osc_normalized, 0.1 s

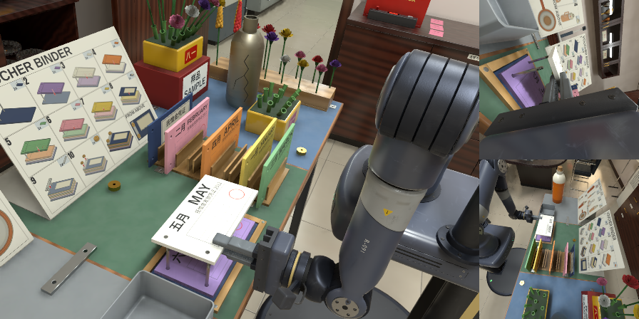R 326 329 96, 100 2 -4, 4 0 100, 7. Base. Camera 158 784 621, 26 -77 -58, -91 -40 11

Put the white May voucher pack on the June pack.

[-0.004, 0.000, -0.012, 0.000, 0.000, 0.000, 1.00, 0.000, 0.000, 0.000]
